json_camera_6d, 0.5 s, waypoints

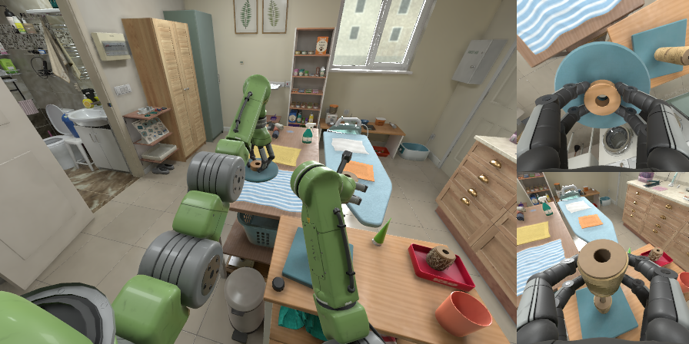R 254 43 571, 58 7 81, 74 37 -56, 55, tips 19 -35 147, 18 35 146, -18 36 146, -18 -36 146. L -3 -27 704, 1 83 56, 75 36 -55, 33, tips 19 24 146, 18 -26 146, -18 -25 146, -18 24 146. Camera 748, 0 -83 -56
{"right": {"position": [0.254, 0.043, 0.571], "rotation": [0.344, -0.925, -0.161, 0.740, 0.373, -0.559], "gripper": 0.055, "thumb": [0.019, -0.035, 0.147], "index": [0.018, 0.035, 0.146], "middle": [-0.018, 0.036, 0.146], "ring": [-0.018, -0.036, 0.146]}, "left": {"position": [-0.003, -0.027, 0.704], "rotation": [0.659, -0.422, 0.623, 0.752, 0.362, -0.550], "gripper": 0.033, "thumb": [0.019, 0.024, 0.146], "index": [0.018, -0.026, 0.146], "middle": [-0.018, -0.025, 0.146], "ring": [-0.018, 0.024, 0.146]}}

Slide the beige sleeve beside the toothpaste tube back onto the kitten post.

{"right": {"position": [0.247, 0.124, 0.624], "rotation": [0.352, -0.922, -0.160, 0.737, 0.378, -0.560], "gripper": 0.040, "thumb": [0.019, -0.022, 0.144], "index": [0.018, 0.015, 0.142], "middle": [-0.018, 0.015, 0.142], "ring": [-0.018, -0.016, 0.142]}, "left": {"position": [-0.002, -0.028, 0.704], "rotation": [0.659, -0.422, 0.623, 0.752, 0.362, -0.550], "gripper": 0.018, "thumb": [0.017, -0.009, 0.130], "index": [0.020, 0.019, 0.121], "middle": [-0.016, 0.019, 0.122], "ring": [-0.016, -0.018, 0.124]}}
